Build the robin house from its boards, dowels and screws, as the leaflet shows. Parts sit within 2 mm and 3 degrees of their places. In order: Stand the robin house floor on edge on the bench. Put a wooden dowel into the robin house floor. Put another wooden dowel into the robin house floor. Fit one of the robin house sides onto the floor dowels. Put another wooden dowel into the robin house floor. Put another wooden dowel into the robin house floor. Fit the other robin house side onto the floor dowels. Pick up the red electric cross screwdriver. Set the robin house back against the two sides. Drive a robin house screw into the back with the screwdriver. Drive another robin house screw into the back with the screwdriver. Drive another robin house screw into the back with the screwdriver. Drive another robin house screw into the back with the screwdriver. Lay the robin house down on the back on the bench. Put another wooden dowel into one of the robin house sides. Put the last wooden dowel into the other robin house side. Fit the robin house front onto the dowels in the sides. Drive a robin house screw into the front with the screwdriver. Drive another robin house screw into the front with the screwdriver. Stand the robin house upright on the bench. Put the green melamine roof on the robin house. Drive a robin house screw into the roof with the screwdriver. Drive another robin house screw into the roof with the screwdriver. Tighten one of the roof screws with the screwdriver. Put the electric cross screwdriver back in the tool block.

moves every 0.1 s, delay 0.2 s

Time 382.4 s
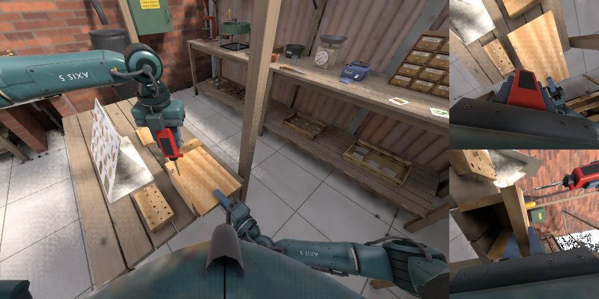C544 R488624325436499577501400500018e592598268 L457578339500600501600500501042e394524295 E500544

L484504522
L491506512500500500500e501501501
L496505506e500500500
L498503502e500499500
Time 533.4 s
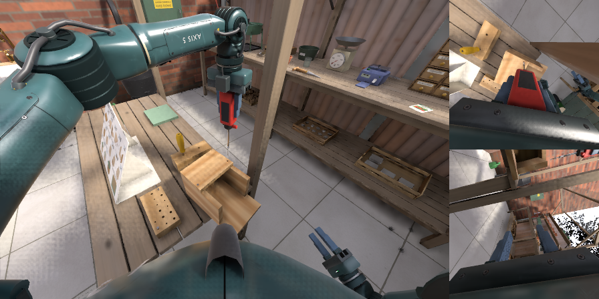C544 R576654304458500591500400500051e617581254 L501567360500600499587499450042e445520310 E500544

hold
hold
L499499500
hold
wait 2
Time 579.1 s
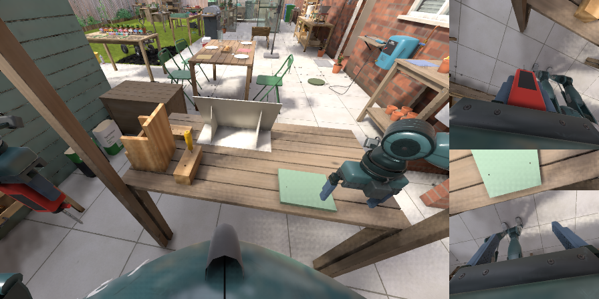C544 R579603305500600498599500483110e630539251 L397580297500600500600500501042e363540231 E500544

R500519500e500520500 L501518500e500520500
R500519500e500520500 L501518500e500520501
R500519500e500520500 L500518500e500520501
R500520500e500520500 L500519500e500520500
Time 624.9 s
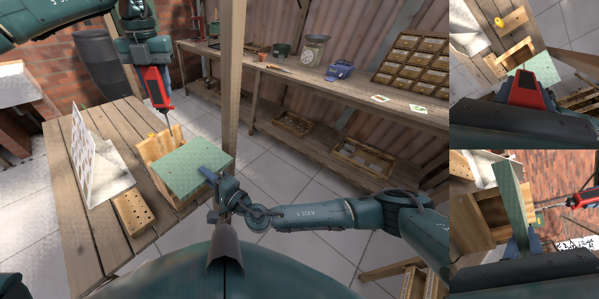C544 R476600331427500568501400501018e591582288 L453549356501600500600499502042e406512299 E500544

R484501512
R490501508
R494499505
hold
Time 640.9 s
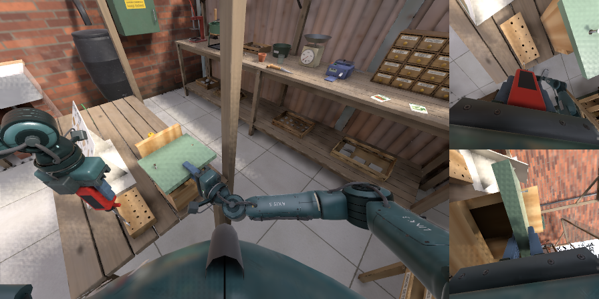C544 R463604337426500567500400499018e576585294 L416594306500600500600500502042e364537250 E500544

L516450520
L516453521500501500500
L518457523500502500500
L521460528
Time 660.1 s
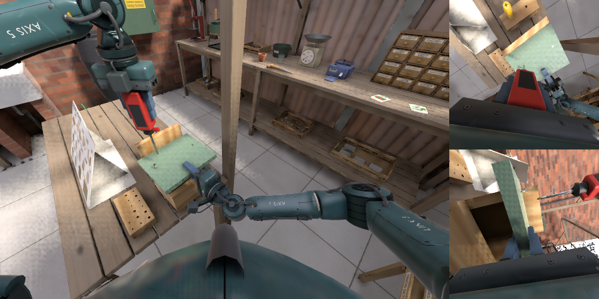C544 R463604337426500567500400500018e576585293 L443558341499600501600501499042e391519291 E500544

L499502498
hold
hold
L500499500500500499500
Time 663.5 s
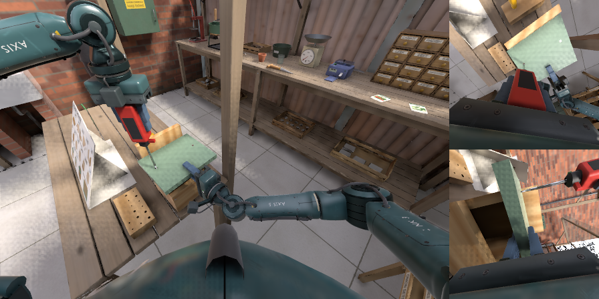C544 R463604337426500567500400500018e576585293 L441563337500600500600500502042e385521287 E500544

L501501500
hold
L501500501
hold
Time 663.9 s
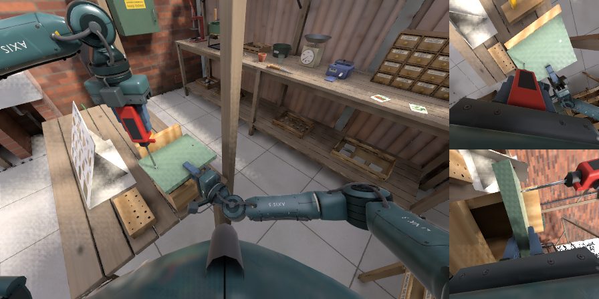C544 R463604337426500567500400500018e576585293 L441563336500600500600500502042e385521287 E500544

L500501500
hold
hold
hold
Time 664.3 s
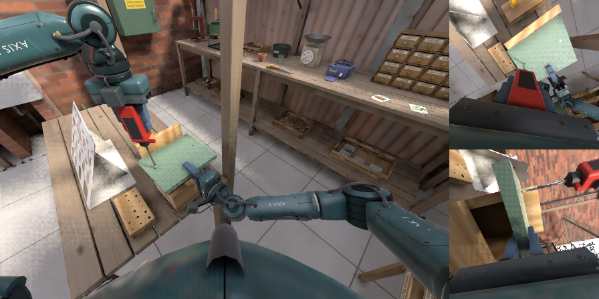C544 R463604337426500567500400500018e576585293 L441563336500600500600500502042e385521287 E500544

hold
L500501501
L500500502
L500501501
L499501500
L499501499
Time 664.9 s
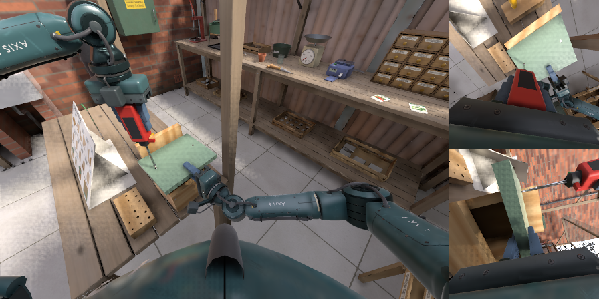C544 R463604338426500567500400500018e576585293 L441563337500600499600500502042e385521287 E500544

L500500498
hold
L502501499
L502501500
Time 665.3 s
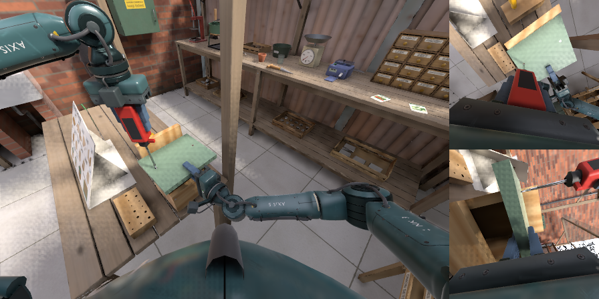C544 R463604337426500567500400500018e576585293 L441563336500600501600500502042e385522286 E500544

L502501501
hold
L501500502
L500501501
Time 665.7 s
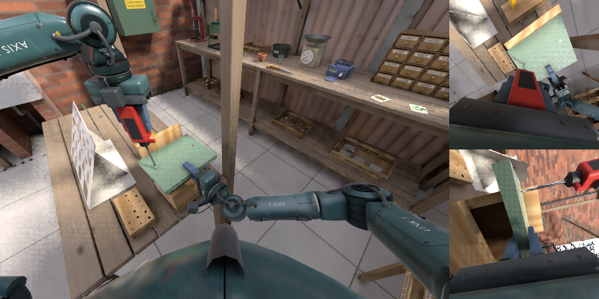C544 R463604337426500567500400500018e576585293 L441563336499600500600501502042e385521287 E500544

L500501500
L500501499501500499500
hold
hold
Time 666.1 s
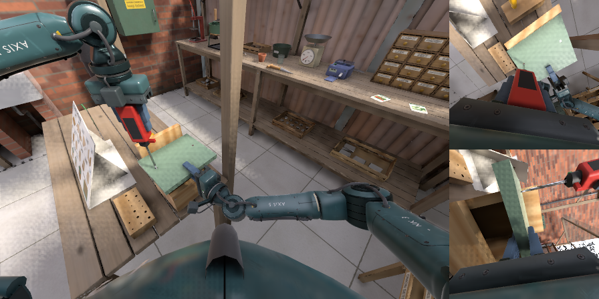C544 R463604337426500567500400500018e576585293 L441563337500600500600500502042e385522287 E500544

L500502500
L500508500
L500514500
L500515500
L500516501
hold
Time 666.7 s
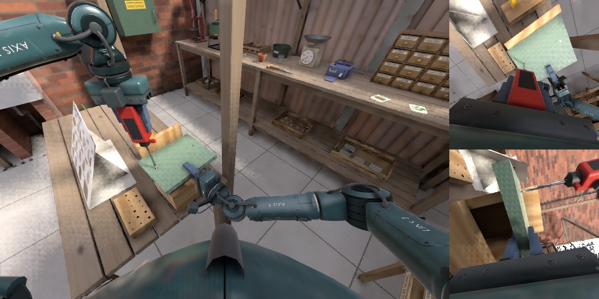C544 R463604338426500567500400500018e576585294 L441563337500600500600500502042e385522287 E500544

hold
L499515501
hold
hold
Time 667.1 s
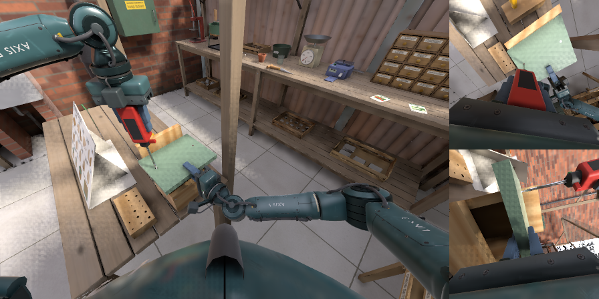C544 R463604338426500567500400500018e576585294 L441564337499600500600501502042e385522288 E500544

L499515501
hold
hold
L500515501
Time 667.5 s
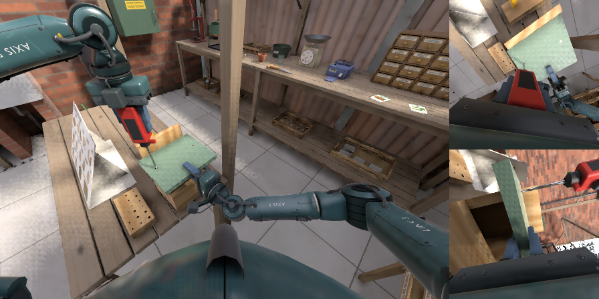C544 R463604338426500567500400500018e576585294 L441564337499600500600501502042e385522288 E500544

hold
hold
L499515501
hold
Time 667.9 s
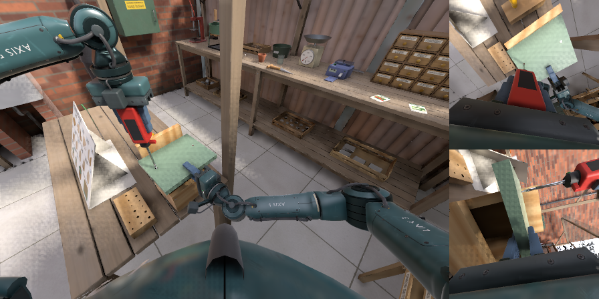C544 R463604338426500567500400500018e576585294 L441564337499600500600501503042e385522288 E500544

hold
L500515500
hold
L499515501
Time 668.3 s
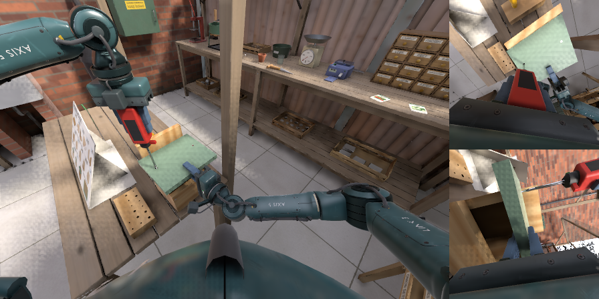C544 R463604338426500567500400500018e576585294 L441565337500600500600500503042e385522287 E500544

L499515501
hold
hold
L500515501
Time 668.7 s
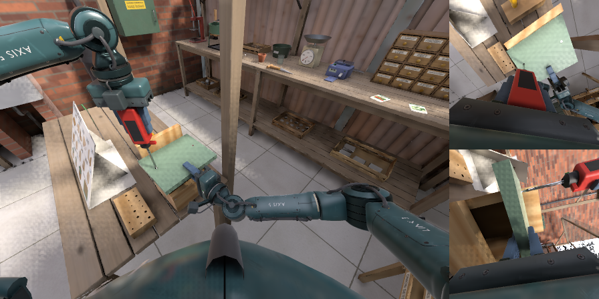C544 R463604338426500567500400500018e576585294 L441565337500600500600500503042e385523287 E500544

hold
L500515501
hold
L499515501
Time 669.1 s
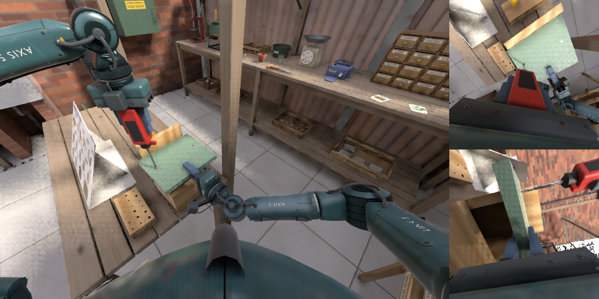C544 R463604338426500567500400500018e576585294 L441565337499600500600501503042e385523288 E500544

hold
L499515500
L500515500
L500515501
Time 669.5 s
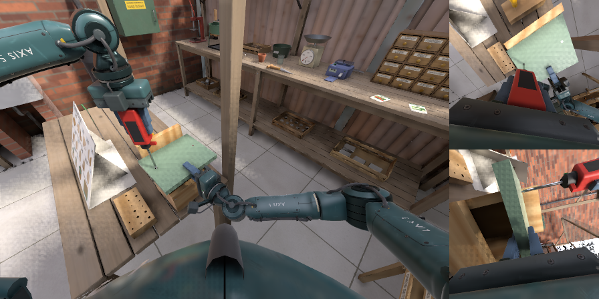C544 R463604338426500567500400500018e576585294 L441566337500600500600500503042e385523287 E500544

L500515501
hold
L499516500
hold
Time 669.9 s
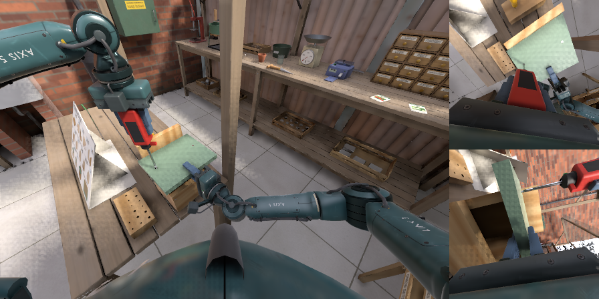C544 R463604338426500567500400500018e576585294 L441566337499600500600501503042e385523288 E500544

hold
L500515501
L500515501
hold
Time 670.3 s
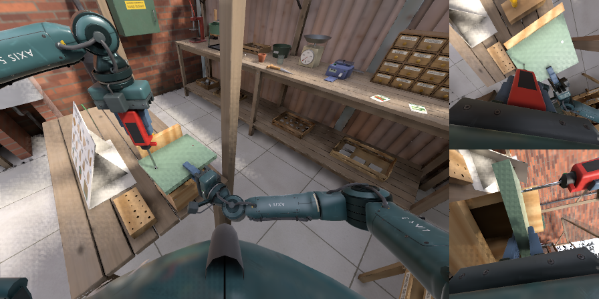C544 R463604338426500567500400500018e576585294 L441566337500600500600500503042e384523287 E500544

L500516500
hold
hold
L499515501
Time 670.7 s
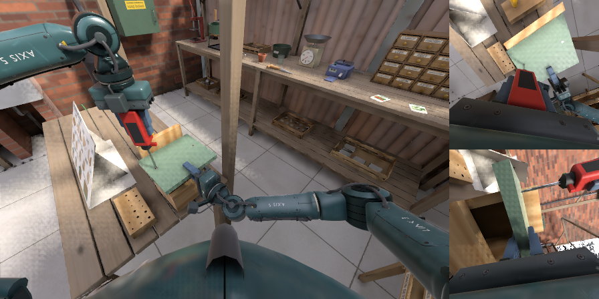C544 R463604338426500567500400500018e576585294 L441566337499600500600501503042e385523287 E500544

L499515501
hold
L500516500
hold
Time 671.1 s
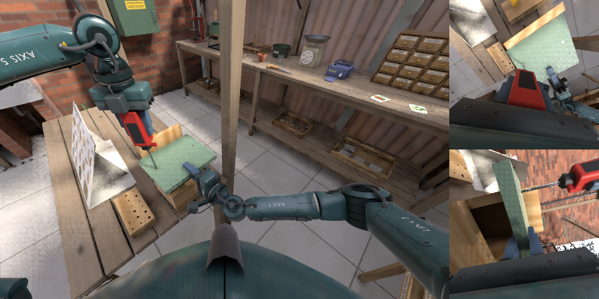C544 R463604338426500567500400500018e576585294 L441567337500600500600500503042e385523287 E500544

hold
hold
hold
L499516501
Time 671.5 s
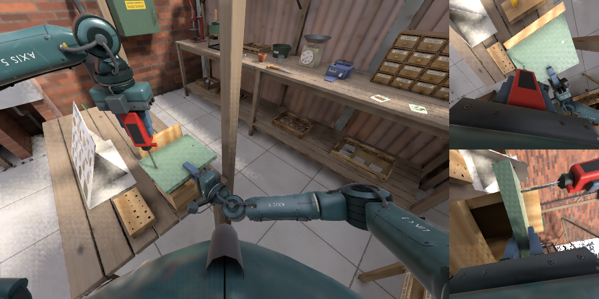C544 R463604338426500567500400500018e576585294 L441567337499600500600501504042e385523287 E500544

hold
hold
hold
hold
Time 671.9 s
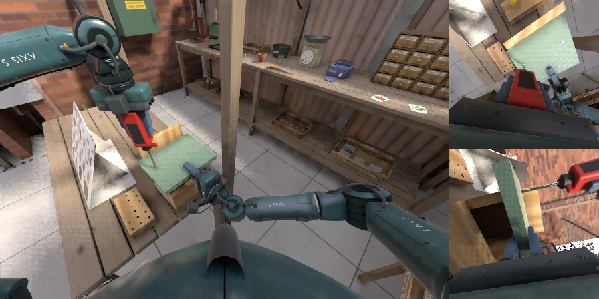C544 R463604338426500567500400500018e576585294 L441567337500600500600500504042e385524288 E500544

L500515500
L500516500
hold
hold
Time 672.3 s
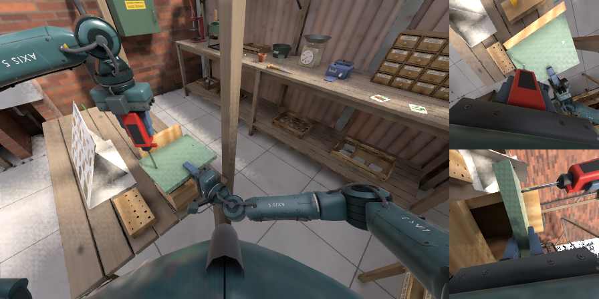C544 R463604338426500567500400500018e576585294 L441568337500600500600500504042e385524287 E500544

R499500500500500498527 L500508500500501500500
R500500499500500499500 L500501499500500500500
R504500497 L500495499
R509502493500500499500 L500490499
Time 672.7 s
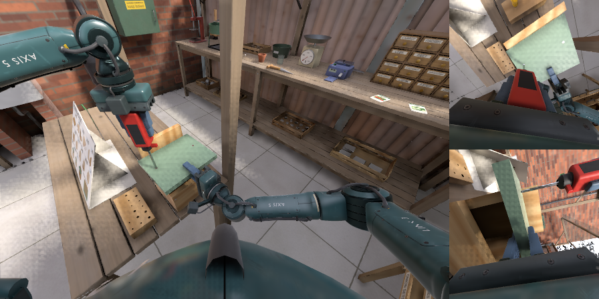C544 R463604338426500567500400500018e576585294 L441568337499600500600501504042e385524288 E500544

R516501486 L501481500
R521502481 L500477501499498500500
R521502482 L496478505498488500500
R521501484 L491482510497478499500
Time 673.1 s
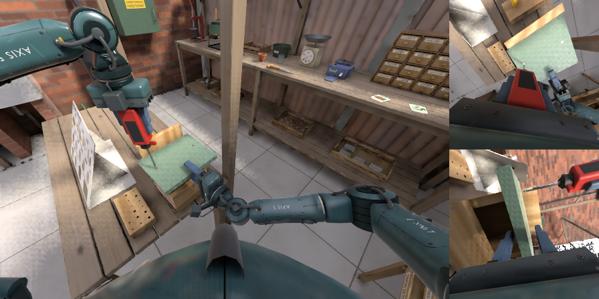C544 R466604334426500567500400500045e580585292 L441564336500600500600500504042e385522287 E500544

R538501481e536491484 L488487513497471499500
R558501477e552483474 L487490514496468499500
R564500478e556479468 L488492514496466500500
R558500481e548478467 L488493514497466500500
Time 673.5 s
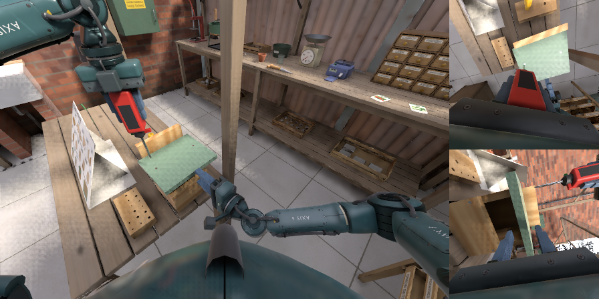C544 R478604326426500567500400500045e591584286 L438557339501600496595500531042e387520288 E500544

R550500485 L486494514497467501500
R545501487 L485494515497466501500
R533501491 L487494515497467501500e506494503
R522501494 L487494515498467502500e506493502
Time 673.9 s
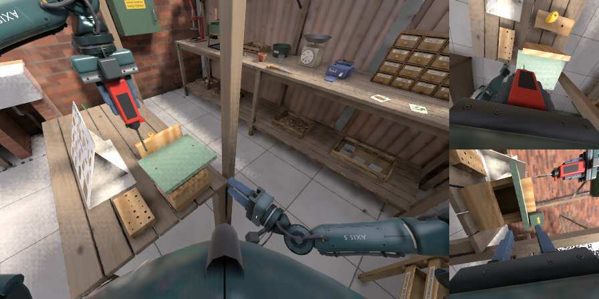C544 R502604319426500568500400500045e612575273 L433554345505600492569502572042e389518289 E500544

R509500497 L487493515499468502500e506494503
R503500499 L486493515499467503500e507495504
L486493515499467503500e508495506
L486494516499467504500e509495505
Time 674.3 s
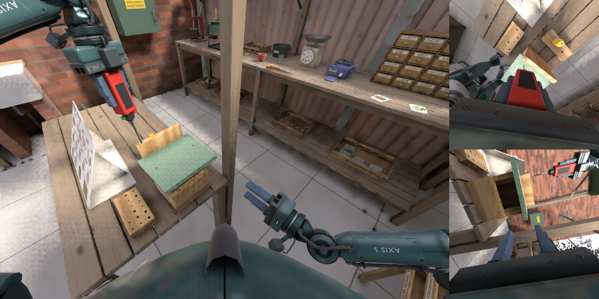C544 R512604316426500568500400500045e619570266 L427551352507599492527506596042e391516290 E500544

L486494516500468504500e509494505
L486493516501467504500
L486493515501468504500
L486494514501470504500
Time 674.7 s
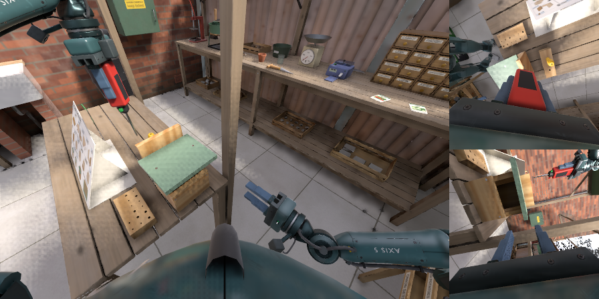C544 R512604316426500568500400500045e619570266 L421549358505600493479508597042e395514293 E500544

L487494514502472504500
L488494513503474504500
L492495510502481503500
L494497506502488502500
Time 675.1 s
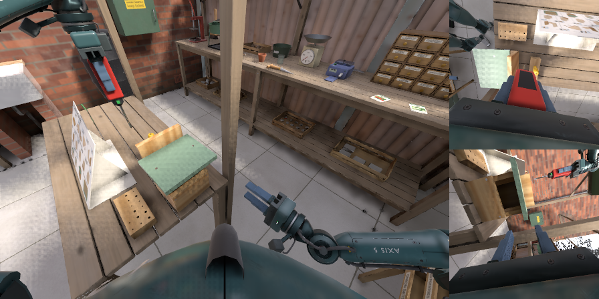C544 R512604316426500568500400500045e619570266 L415547365502600497438504579042e399512295 E500544

L498498503501494501500
hold
hold
hold
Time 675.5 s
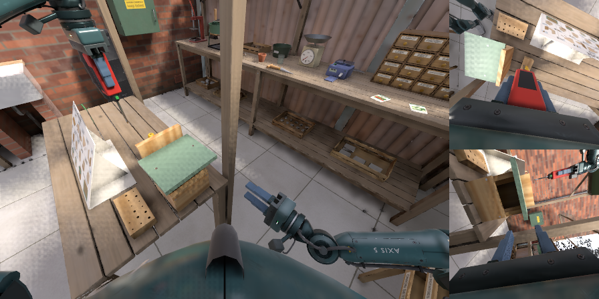C544 R512604316426500568500400500045e619570266 L413546368499600500423500564042e401512296 E500544

hold
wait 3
B505500497
B517501487
R500501502 L500500501 B533502476
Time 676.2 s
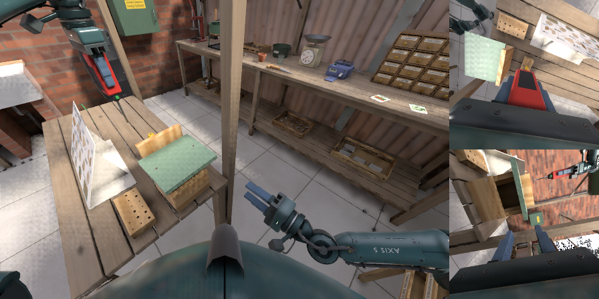C544 R512604316426500568500400500045e619570266 L413545368499600500423500564042e401512296 E500544

B544503467
B546504466
B537503473
B519502486
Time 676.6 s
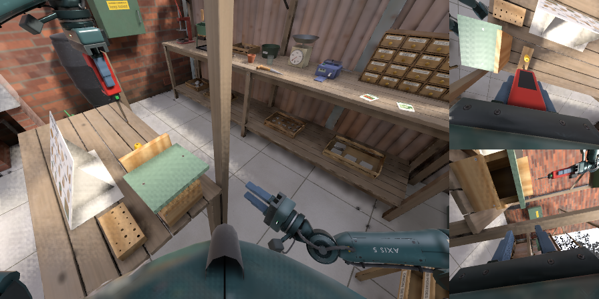C544 R512605316426500568500400500045e618570265 L413546368500600500423500564042e400512292 E500544

hold
hold
hold
hold
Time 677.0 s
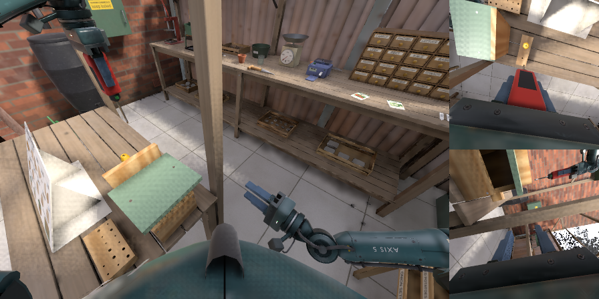C544 R512605316426500568500400500045e618570266 L413546368499600499423500564042e401512297 E500544

hold
hold
L500504499
L501512500
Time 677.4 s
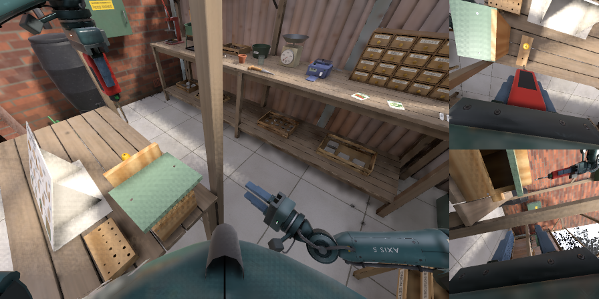C544 R512605316426500568500400500045e618570266 L413546368499600499423500564042e401512296 E500544

L501525501
L502534501
L502542501
L503547502
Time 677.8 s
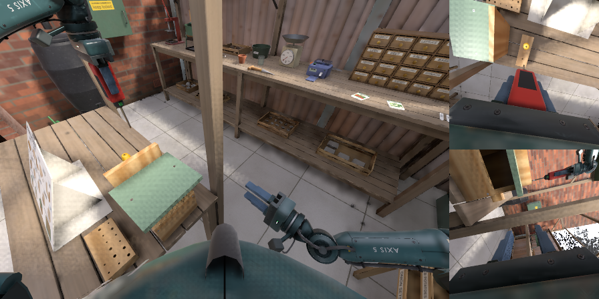C544 R512605316426500568500400500045e618570266 L413553368499600500423500564042e399514296 E500544

L503551502500501500500
L503551502
L502550501
L502547501
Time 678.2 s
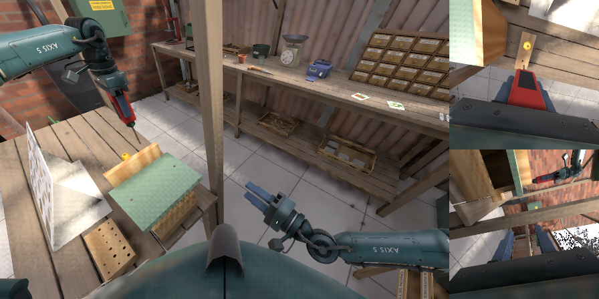C544 R512605316426500568500400500045e618570266 L414574369499600499424500565042e395522296 E500544

L502540501
L502533501
L501522500
L500512500
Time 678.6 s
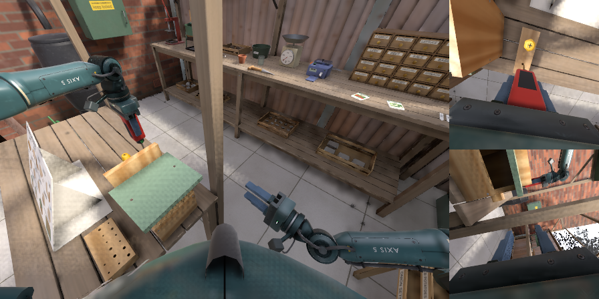C544 R512605316426500568500400500045e619570266 L415593370499600499424500565042e395531297 E500544

L500504500
hold
hold
hold
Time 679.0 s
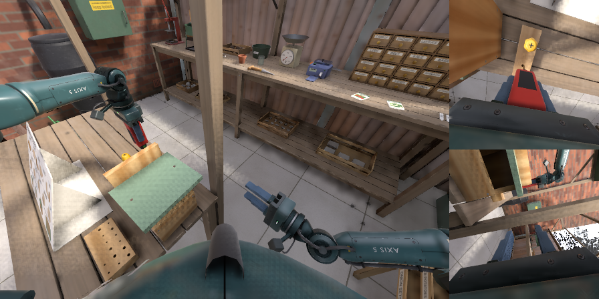C544 R512605316426500568500400500045e618570266 L415598370499600500424500565042e395534298 E500544

hold
hold
hold
L499498499
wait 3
L503502501
L505506503
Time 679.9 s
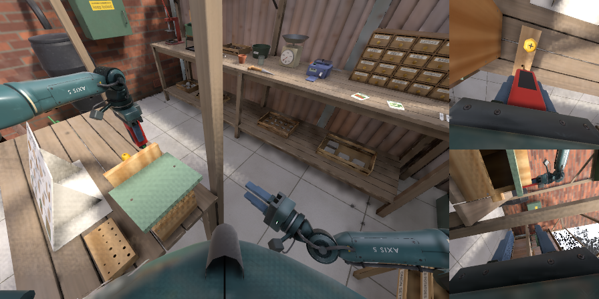C544 R512605316426500568500400500045e618570266 L415598370499600500424500565042e395534297 E500544

L506511504
L505514503
L503518502
L501520501
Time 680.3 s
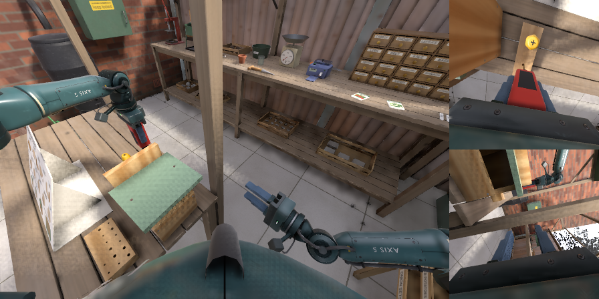C544 R512605316426500568500400500045e618570266 L416601371499600500424500565042e396536299 E500544

L500525500e503508501
L500527499
L500523500
L500515500
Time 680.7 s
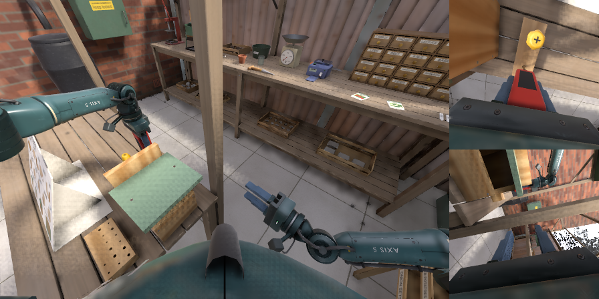C544 R512605316426500568500400500045e618570266 L417612371499600500424500565042e398540300 E500544

L500507500
L500501500
hold
hold
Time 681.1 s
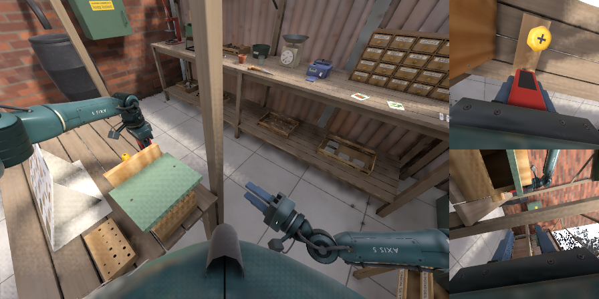C544 R512605316426500568500400500045e618570266 L417618371499600500424500565042e399543301 E500544

L500501500
L500505500
L500507500
L500504499
L500501500
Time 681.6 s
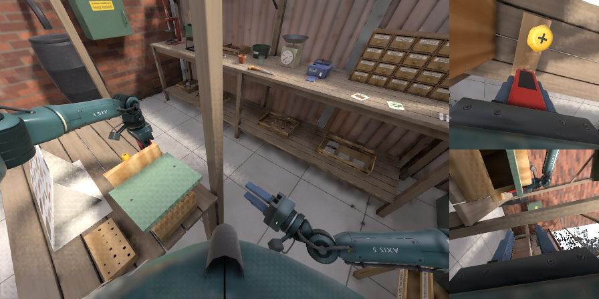C544 R512605316426500568500400500045e618570266 L417619371499600500424500565042e400544301 E500544

L500500500
L500501500
hold
hold
L500501500500500500528
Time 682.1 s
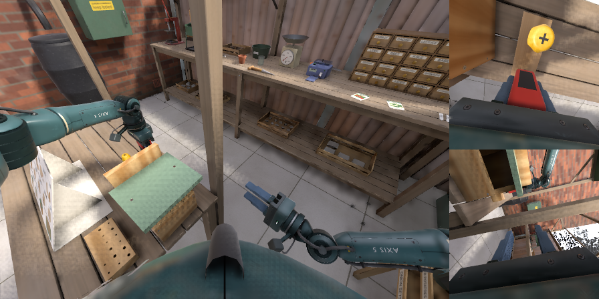C544 R512605316426500568500400500045e618570266 L417620371499600500424500565042e400545301 E500544

L500499500
L501494500
L501487500
L500478500
L499469500
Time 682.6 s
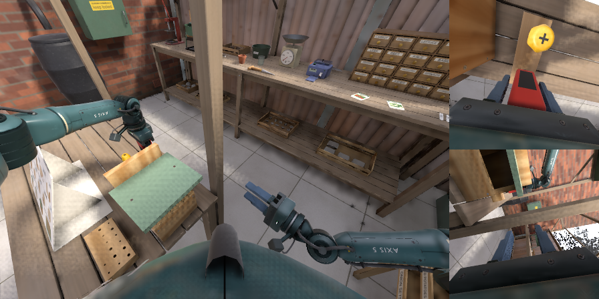C544 R512605316426500568500400500045e618570266 L417620371499600500424500565062e400544301 E500544

L500461500
L500460500
L500466500
L498472498
